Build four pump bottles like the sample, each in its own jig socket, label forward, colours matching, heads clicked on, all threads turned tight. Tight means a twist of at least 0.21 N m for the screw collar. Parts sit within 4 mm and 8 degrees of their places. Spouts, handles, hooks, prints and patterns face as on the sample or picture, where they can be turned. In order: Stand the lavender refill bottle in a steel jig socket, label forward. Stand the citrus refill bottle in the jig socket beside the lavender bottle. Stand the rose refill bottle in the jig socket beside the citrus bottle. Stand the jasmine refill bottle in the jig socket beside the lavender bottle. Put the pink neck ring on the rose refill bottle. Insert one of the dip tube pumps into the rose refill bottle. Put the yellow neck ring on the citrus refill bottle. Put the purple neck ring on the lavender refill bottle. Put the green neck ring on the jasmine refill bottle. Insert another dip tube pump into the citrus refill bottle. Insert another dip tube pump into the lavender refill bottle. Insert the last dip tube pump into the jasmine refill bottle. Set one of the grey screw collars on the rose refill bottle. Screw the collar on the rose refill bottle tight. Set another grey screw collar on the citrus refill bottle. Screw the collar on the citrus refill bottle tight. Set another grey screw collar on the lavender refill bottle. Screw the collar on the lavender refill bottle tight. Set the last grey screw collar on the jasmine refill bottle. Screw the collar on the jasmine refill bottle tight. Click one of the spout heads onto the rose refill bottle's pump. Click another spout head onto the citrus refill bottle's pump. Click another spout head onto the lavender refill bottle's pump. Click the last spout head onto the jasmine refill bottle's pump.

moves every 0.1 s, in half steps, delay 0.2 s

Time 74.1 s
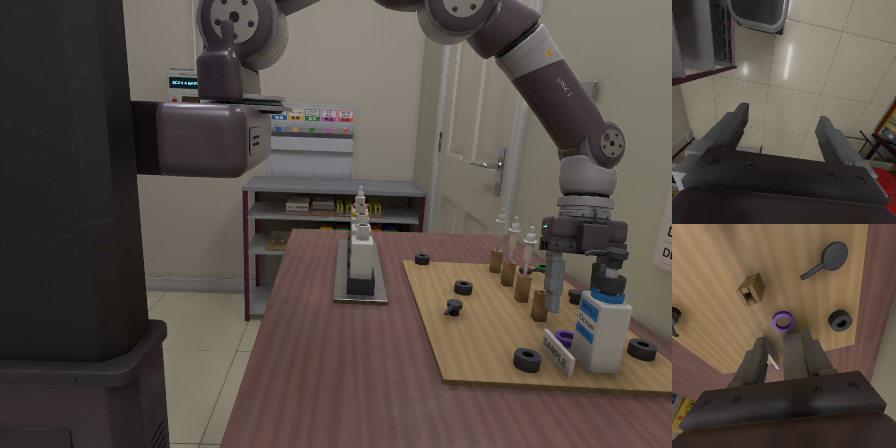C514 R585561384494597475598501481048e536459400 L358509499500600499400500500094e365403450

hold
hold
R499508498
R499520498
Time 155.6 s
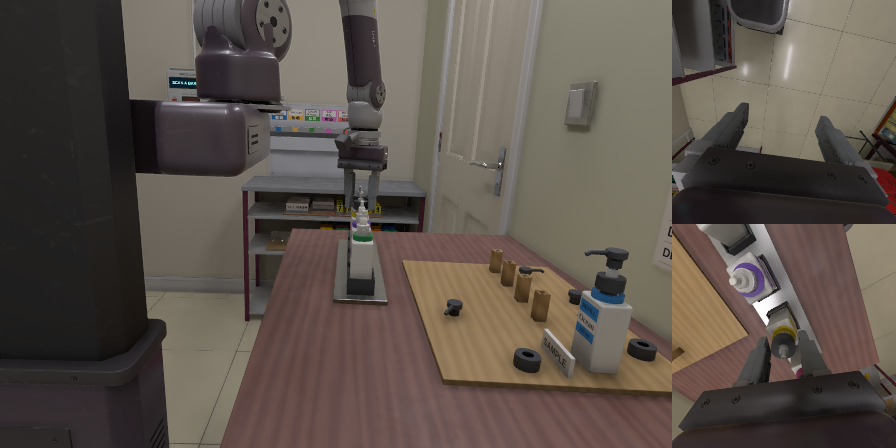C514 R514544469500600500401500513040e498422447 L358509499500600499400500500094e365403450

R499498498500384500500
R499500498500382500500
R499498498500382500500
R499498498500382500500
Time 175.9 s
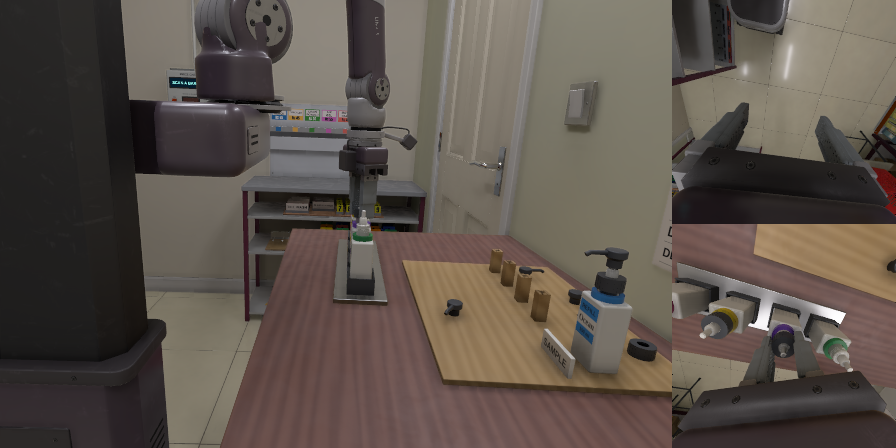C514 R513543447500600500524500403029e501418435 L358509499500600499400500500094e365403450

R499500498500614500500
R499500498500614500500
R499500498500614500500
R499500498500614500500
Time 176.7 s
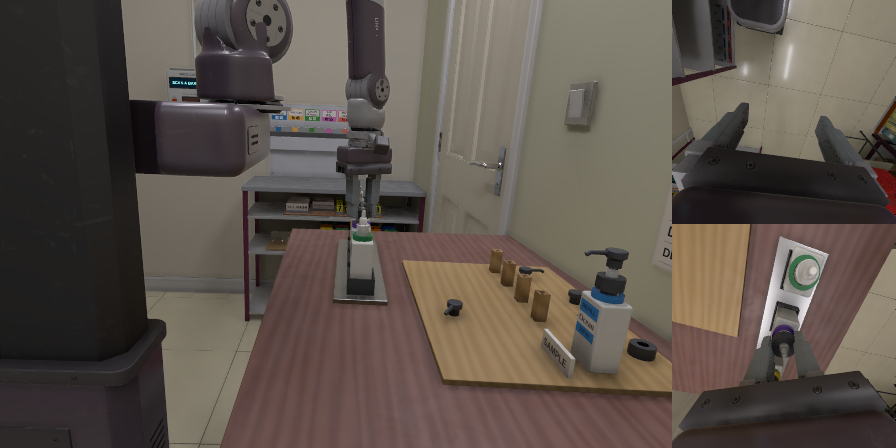C514 R513543447500600500401500489029e501418435 L358509499500600499400500500094e365403450

R499500498500614500500
R499500498500616500500
R500500496500614500500
R499500496500616500500
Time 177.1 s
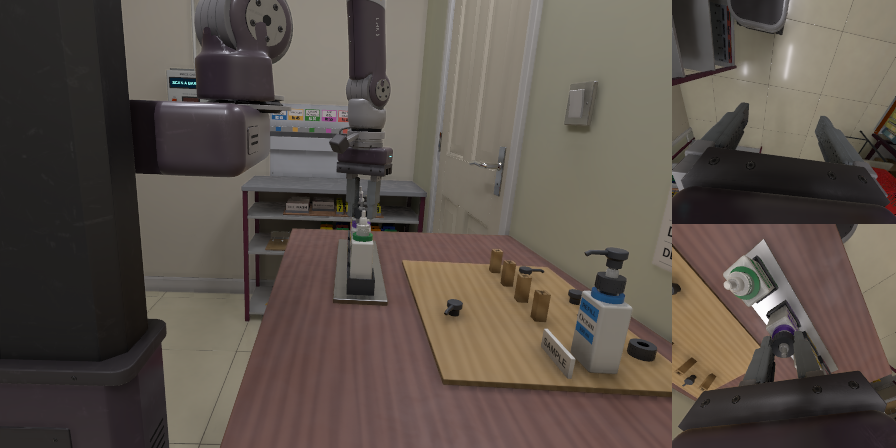C514 R513543447500600500427500568029e501418436 L358509499500600499400500500094e365403450

R499500496500616500500
R499500496500614500500
R499500496500614500500
R499500496500614500500
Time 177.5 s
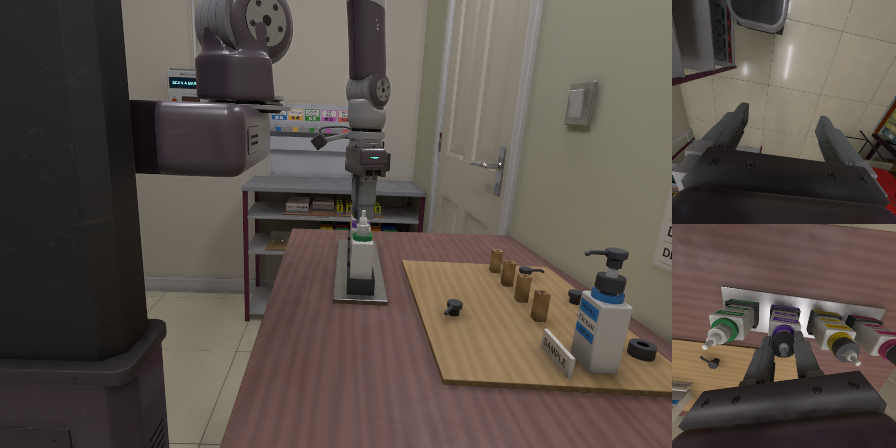C514 R513543447500600500493500600029e501418435 L358509499500600499400500500094e365403450

R499500496500614500500
R499500496500614500500
R499500498500616500500
R499500498500616500500
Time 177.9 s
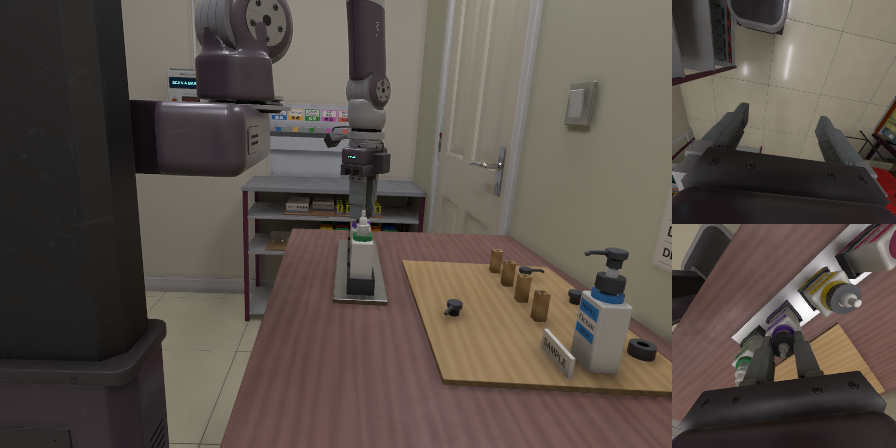C514 R513543447500600500578500562029e500418435 L358509499500600499400500500094e365403450

R499500498502614499500
R499500498502614499500
R499500498500608500500
R499500498500582500500
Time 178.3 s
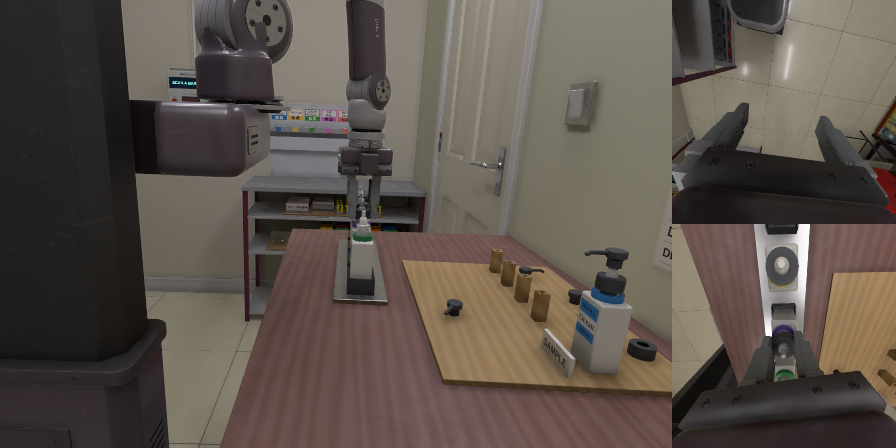C514 R513544447500600500598500482029e500419435 L358509499500600499400500500094e365403450

R499500498500548500511
R499500498500522500500
hold
hold
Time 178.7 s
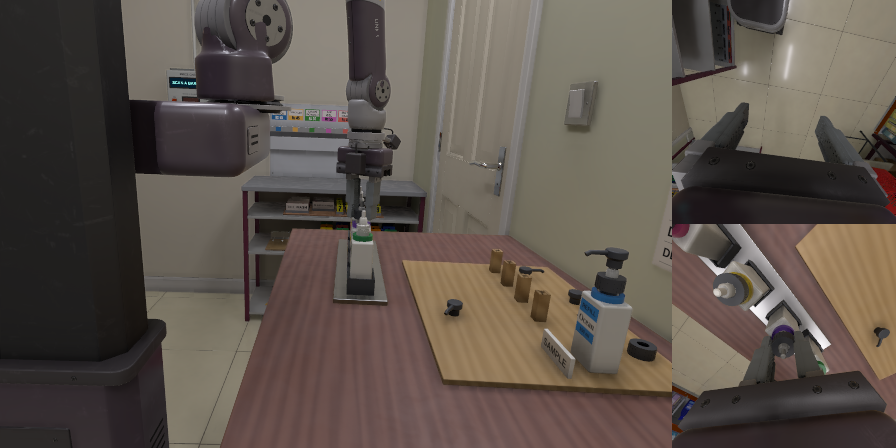C514 R513544447500600500582500443040e500419435 L358509499500600499400500500094e365403450

R499498498502492499500
R499498498500450500500
R499498498500406500500
R500498500500388500500
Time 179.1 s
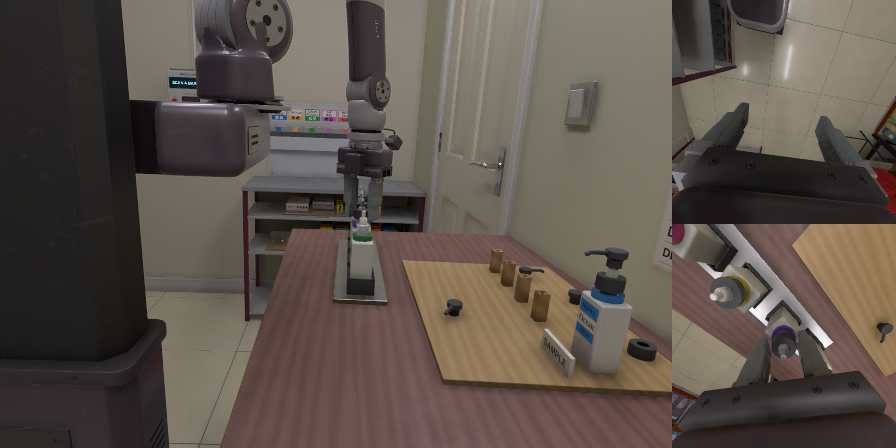C514 R513544447500600500586500448040e500419435 L358509499500600499400500500094e365403450

R499498498500384500500
R499498498500382500500
R499498498500382500500
R499498498500382500500
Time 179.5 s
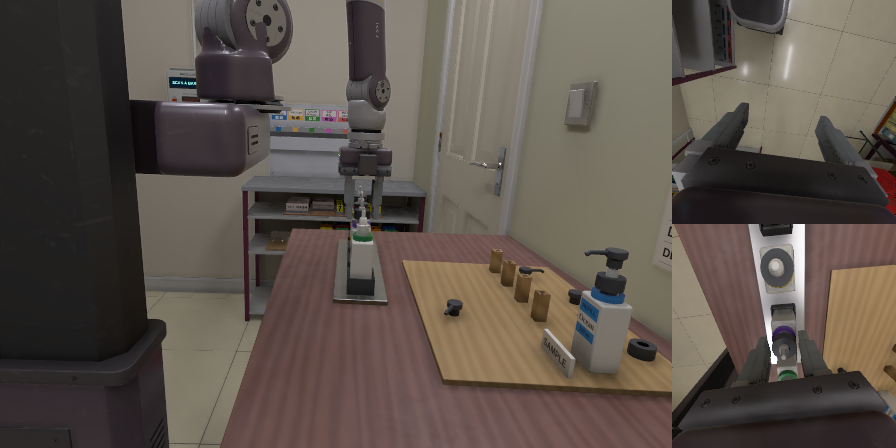C514 R513544447500600500596500528040e501419435 L358509499500600499400500500094e365403450

R499498496500382500500
R499500496500382500500
R499500498500384500500e502502499
R499498498500382500500
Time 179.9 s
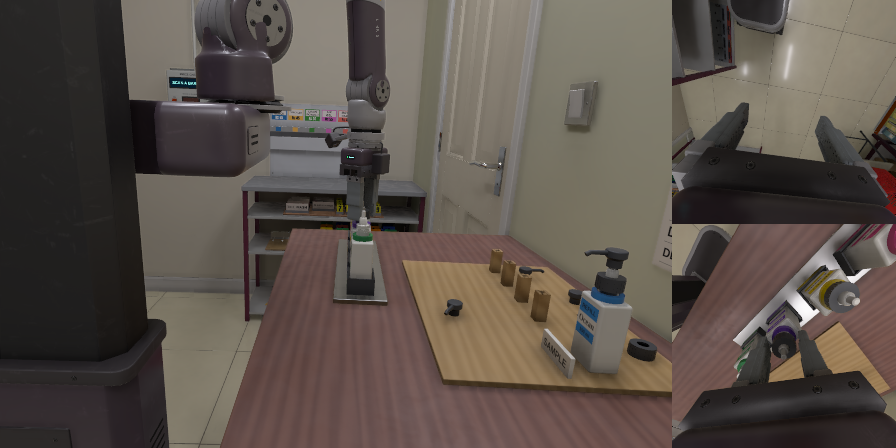C514 R513544447500600500528500596040e501418436 L358509499500600499400500500094e365403450

R499498498500382500500
R499498498500384500500
R501498497500382500500e497502497 Le500498500
R499498498500382500500
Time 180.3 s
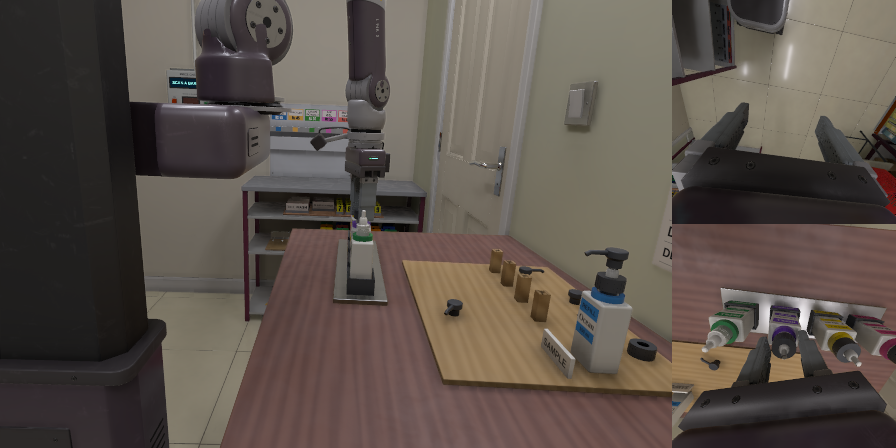C514 R513544447500600500454500589040e501418436 L358509499500600499400500500094e365403450

R499498498500382500500
R499498498500384500500
R499500498500382500500
R499500498499384498500
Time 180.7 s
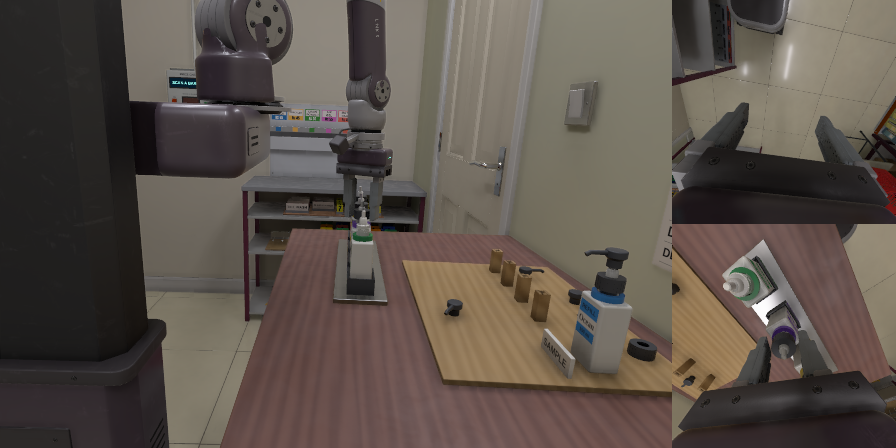C514 R513544447500600500400500510040e501418435 L358509499500600499400500500094e365403450

R499498496499382498500
R499498496500382500500
R499498498500384500500
R501498497500382500500
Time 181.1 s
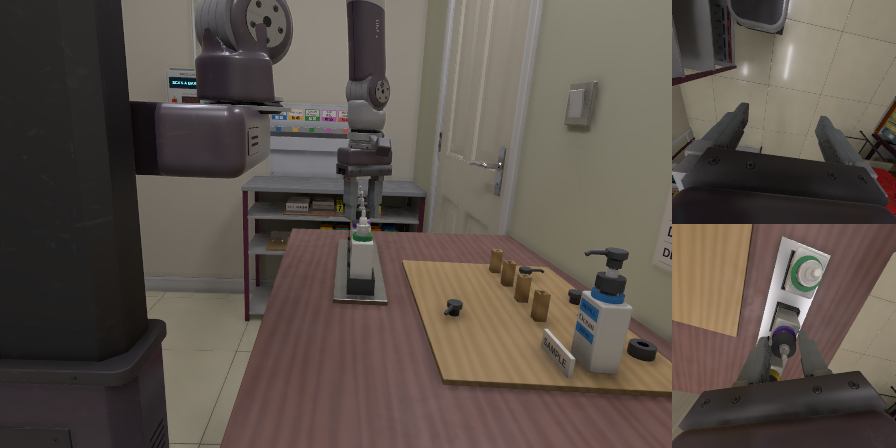C514 R513544447500600500429500430040e501418436 L358509499500600499400500500094e365403450

R499498498500382500500e497502497 Le500498500
R499498498500382500500
R499498498500388500500
R499500496500418500500
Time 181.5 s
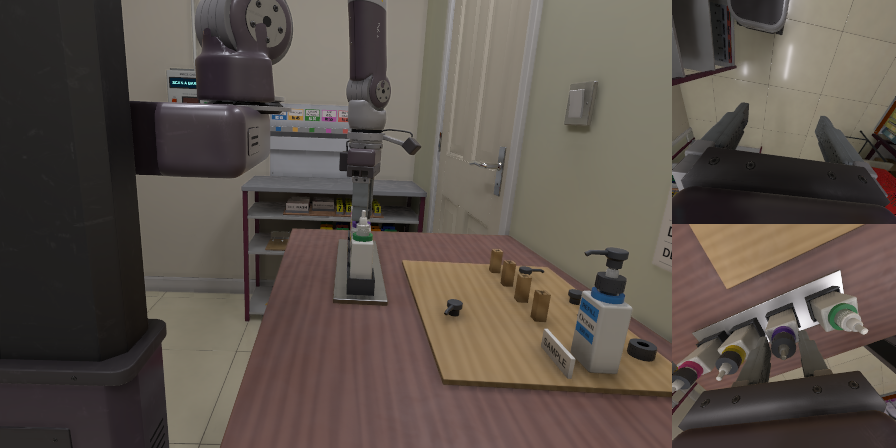C514 R513544447500600500510500400040e501418436 L358509499500600499400500500094e365403450

R499498498502452499460
R499498498502478499500
R499498498500494500500
hold
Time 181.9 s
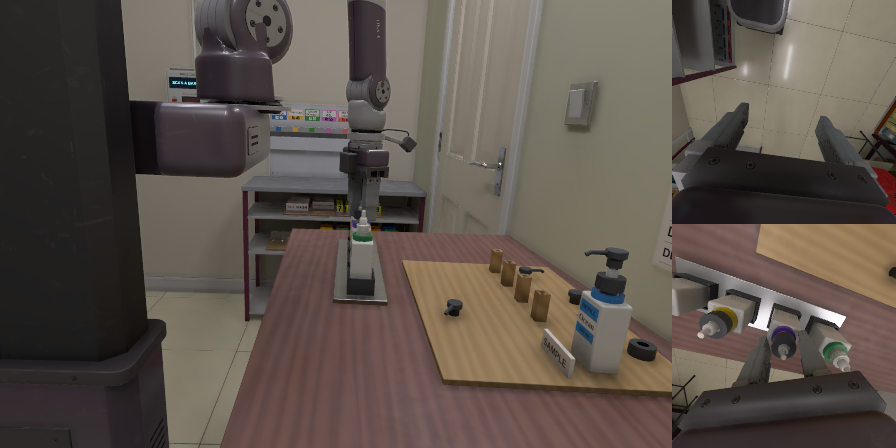C514 R513544447500600500550500413029e502418436 L358509499500600499400500500094e365403450

hold
hold
R499498498500550500500
R499498498500598500500
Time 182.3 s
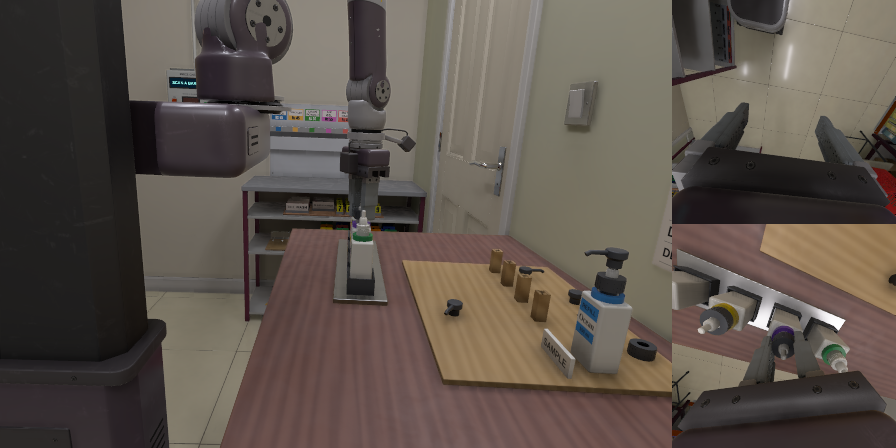C514 R513544447500600500550500413029e502418436 L358509499500600499400500500094e365403450

R499500498500616500500
R499500498500618500500
R499498498500618500500
R499498496500618500500
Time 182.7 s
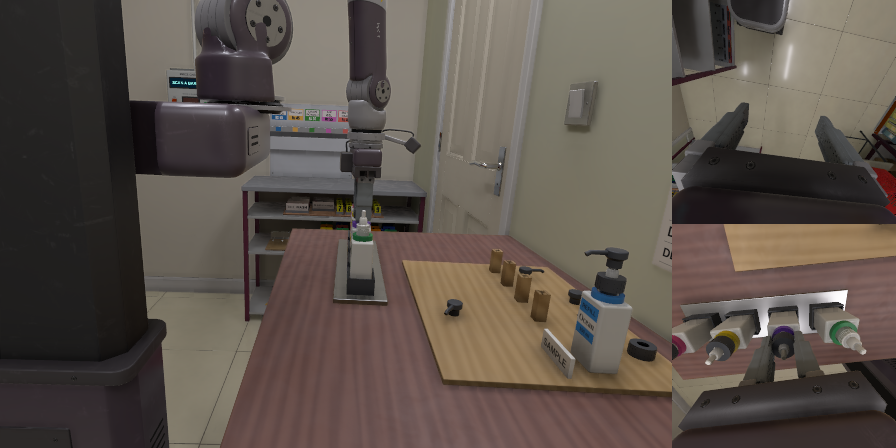C514 R513544447500600500473500404029e502418436 L358509499500600499400500500094e365403450

R499500496500618500500e496502495 Le500498500
R499500498500618500500
R499498498500618500500
R499500498500616500500
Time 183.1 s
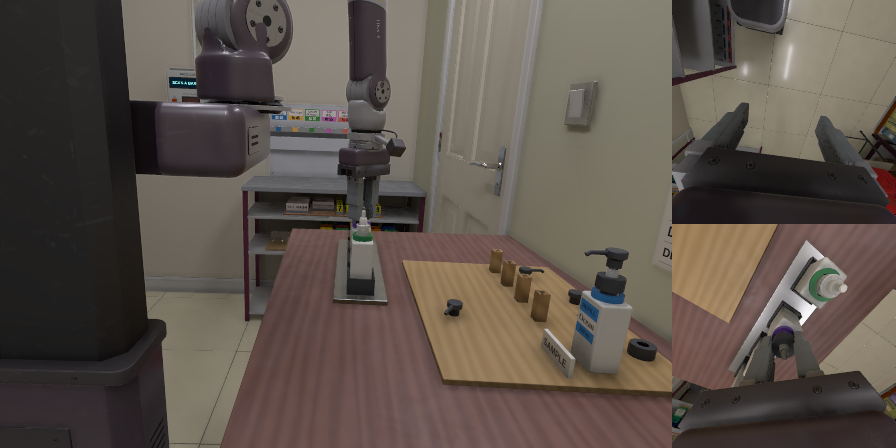C514 R513544447500600500413500450029e501419436 L358509499500600499400500500094e365403450

R499500498500616500500
R499498496500618500500
R499498496500616500500
R499500498500616500500
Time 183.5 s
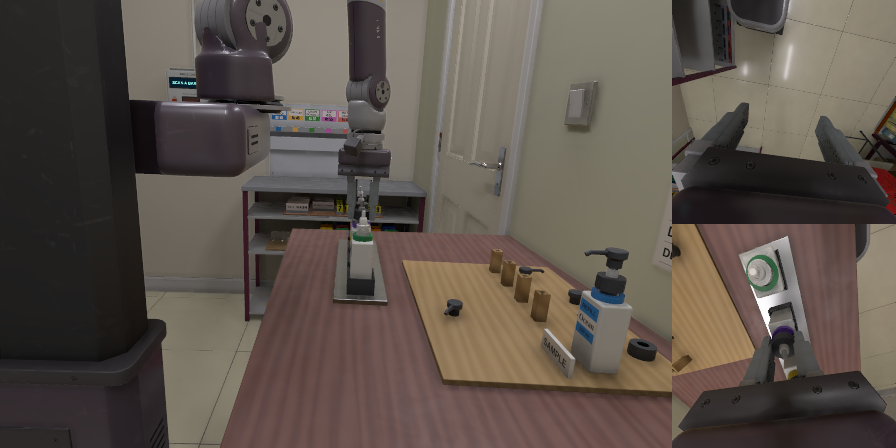C514 R513544447500600500406500535029e501419436 L358509499500600499400500500094e365403450

R499500498500618500500
R499498496502618499500
R499500498502618499500
R499500498501618502500
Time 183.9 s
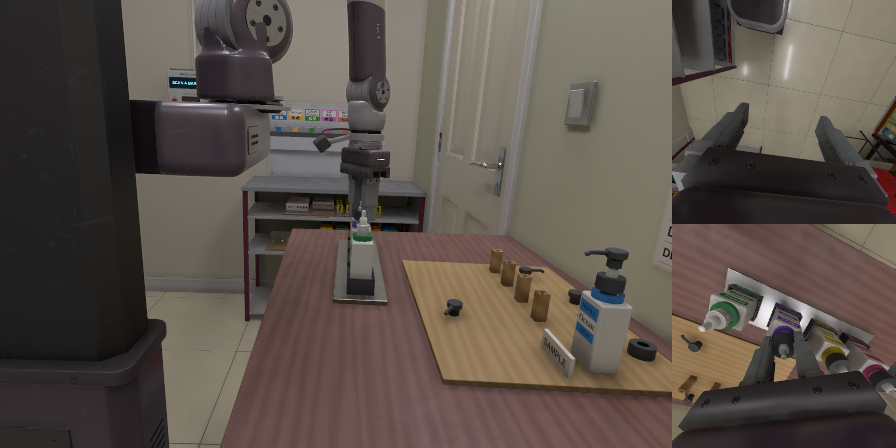C514 R513544447500600500467500594029e501419436 L358509499500600499400500500094e365403450

R499500498501618502500
R499500498500618500500e503500501
R499498498500618500500
R499498498500618500500
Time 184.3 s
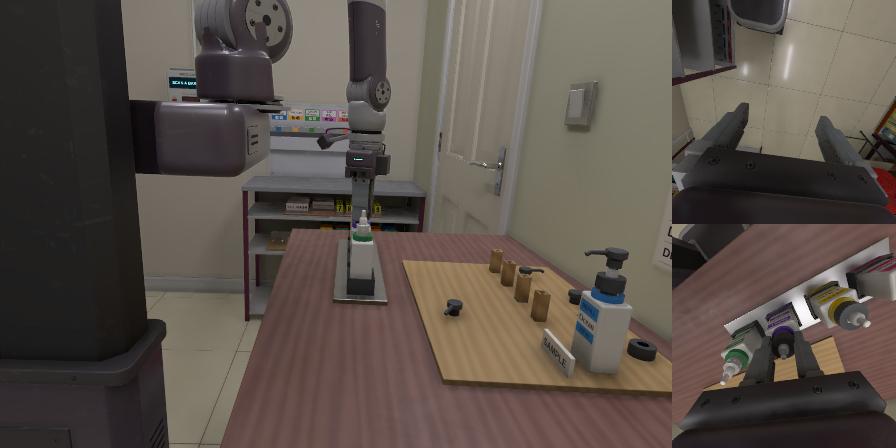C514 R513544447500600500552500586029e502419436 L358509499500600499400500500094e365403450

R499500498500618500500e497502497 Le500498500
R499500498500618500500
R499498498502618499500
R499500498500612500500
